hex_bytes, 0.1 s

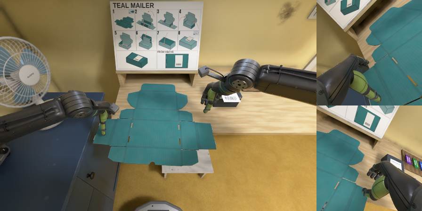R 193 445 388, -20 96 -18, 14 21 97, 41, tips 15 19 124, 21 75 125, 4 74 125, -12 75 122, -28 77 109. L -217 514 355, -1 99 -11, -5 -11 -99, 96, tips 15 12 123, 21 -106 124, 4 -107 126, -13 -107 122, -28 -104 102. Base. Head 0 49. Camera 1409, 0 75 66, 100 0 0

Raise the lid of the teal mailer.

7F27D58767D476C7A894C800800800800800800800800800800800800800800800800800800800800800000800800800800800800800800800800800800800800800800800800800800
